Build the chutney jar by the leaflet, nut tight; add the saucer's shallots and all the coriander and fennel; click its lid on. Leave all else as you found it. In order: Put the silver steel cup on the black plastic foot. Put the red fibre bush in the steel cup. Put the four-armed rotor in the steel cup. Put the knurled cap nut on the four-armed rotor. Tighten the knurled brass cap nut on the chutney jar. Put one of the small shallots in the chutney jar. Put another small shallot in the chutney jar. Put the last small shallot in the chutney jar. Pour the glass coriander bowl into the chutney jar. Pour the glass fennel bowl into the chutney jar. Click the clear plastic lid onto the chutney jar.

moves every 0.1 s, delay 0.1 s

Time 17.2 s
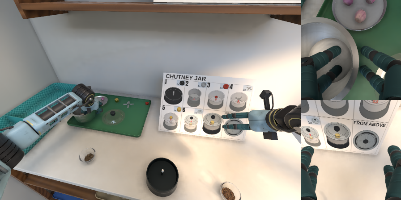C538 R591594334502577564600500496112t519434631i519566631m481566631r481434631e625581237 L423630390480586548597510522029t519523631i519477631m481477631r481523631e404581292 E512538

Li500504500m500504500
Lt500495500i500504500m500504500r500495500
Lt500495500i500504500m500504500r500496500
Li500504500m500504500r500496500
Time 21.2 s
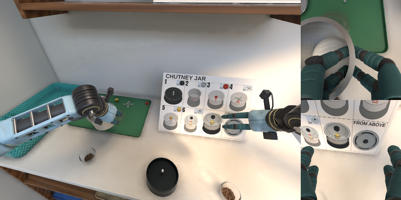C538 R591594334502577564600500496112t519434631i519566631m481566631r481434631e624581236 L463605350505585552596511474000t519506629i519494629m481492630r481505630e394574286 E512538

B488521464
B485526454
B482531444
B481537436
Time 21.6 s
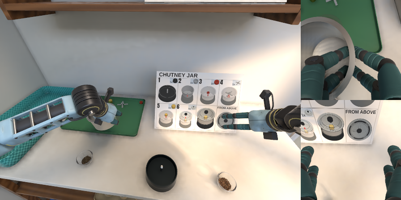C538 R591594334502577564600500496112t519434631i519566631m481566631r481434631e625581237 L463605350505585552596511474000t519506629i519494629m481492630r481505630e395574285 E512538

B479541430
B477544424
B475546419
B475548416
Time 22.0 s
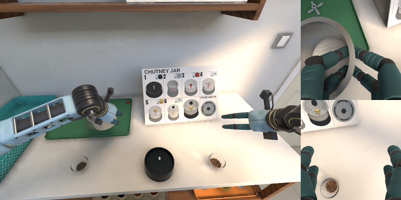C538 R591594334502577564600500496112t519434631i519566631m481566631r481434631e623581233 L464605351505585552596511474000t519506629i519494629m481492630r481505630e394574288 E512538

B475549415
B475549416
Lt499483491m500531478 B475548417
B476547420
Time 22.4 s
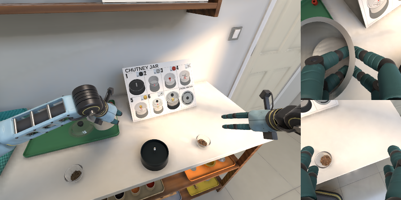C538 R591594334502577564600500496112t519434631i519566631m481566631r481434631e623581233 L464605351505585552596511474000t519506629i519494629m481492630r481505630e395575288 E512538

B477544424
B479540430
B481535438
B483531446
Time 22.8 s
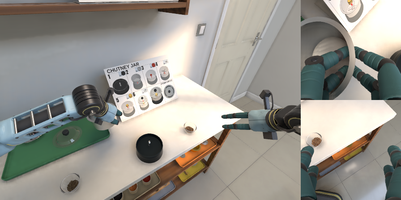C538 R591593334503577564600500496112t519434631i519566631m481566631r481434631e624581235 L464605351505585552596510474000t518506629i519494629m481492630r481505630e395575288 E512538

B486526455
B489520465
B492514476
B495507487
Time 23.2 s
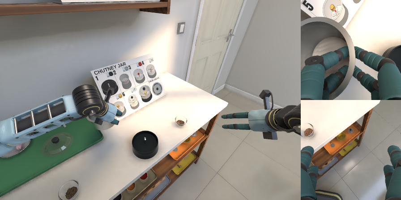C538 R591593334503577564600500496112t519434631i519566631m481566631r481434631e625581237 L464605351505585552596510474000t518506629i519494629m481492630r481505630e396575287 E512538

hold
hold
hold
hold
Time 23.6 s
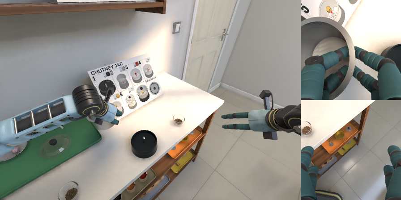C538 R591594334502577564600500496112t519434631i519566631m481566631r481434631e625581238 L464605351505585552596511474000t518506629i519494629m481492630r481505630e395575286 E512538

hold
E502501
Lt500483491i500528481m500532477r500473482 E518509
E545522
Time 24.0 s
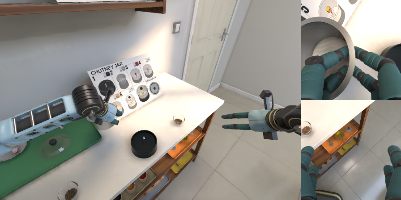C538 R591594334503577564600500496112t519434631i519566631m481566631r481434631e625581237 L464605351505585552596510474000t518506629i519494629m481492630r481505630e395574286 E512538

E570534
E579538
E563531
hold
